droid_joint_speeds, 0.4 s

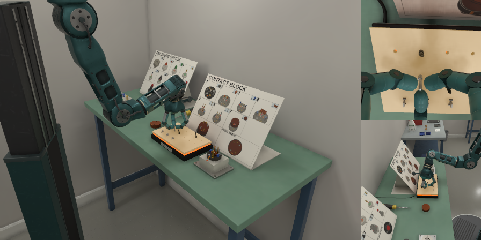R joints -30 11 98 35 -88 123, 388 248 57, 0 0 -100, 5 -100 0, 12, tips 0 -14 136, 12 7 137, -12 7 136. Torso joints 811. Base. Camera 289 -900 650, 10 90 -43, 99 -11 -1

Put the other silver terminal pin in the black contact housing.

[0.00, 0.00, -0.01, 0.00, 0.01, 0.00, 0.94, 0.000, 0.008, 0.000, -0.009, -0.004, 0.000, 0.006, -0.003, 0.000, 0.000, 0.000, 0.000, 0.000]
